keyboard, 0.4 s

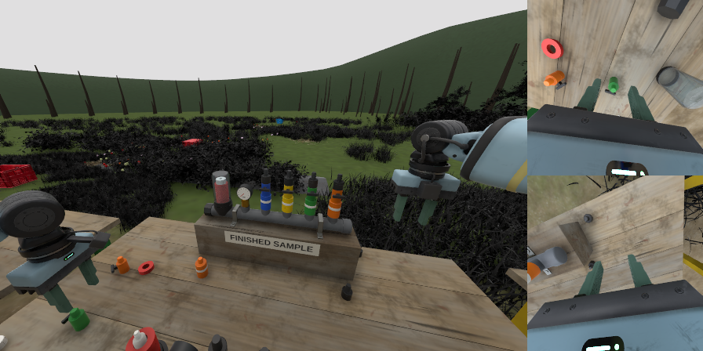R 382 271 385, 1 100 0, 95 -1 -32, 45. L -410 386 267, 1 100 0, -5 0 -100, 49. Base. Camera 501, 0 37 93, 100 0 0

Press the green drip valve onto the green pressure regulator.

L> a25 f19 e10
